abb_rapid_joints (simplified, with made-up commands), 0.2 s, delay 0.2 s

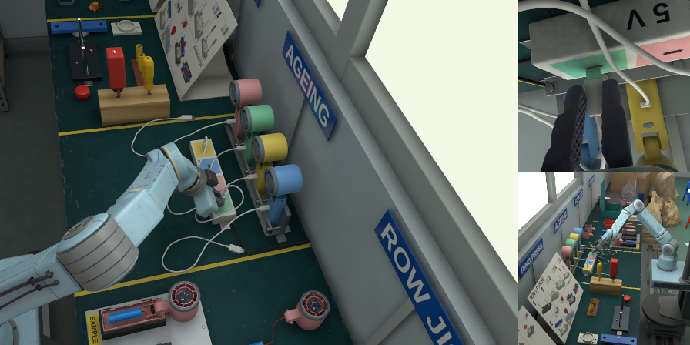R joints 23 45 67 106 103 -61 -73, 632 171 61, 65 -1 -76, 1 100 0, 15. Torso joints 344. Base. Camera 365 -483 1033, 31 56 -77, 94 -30 16
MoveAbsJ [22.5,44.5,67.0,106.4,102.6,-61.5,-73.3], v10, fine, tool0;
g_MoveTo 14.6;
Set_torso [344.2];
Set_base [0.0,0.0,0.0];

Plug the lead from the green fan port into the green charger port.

MoveAbsJ [22.0,45.1,66.3,106.7,101.5,-61.3,-72.3], v20, fine, tool0;
g_MoveTo 0.0;
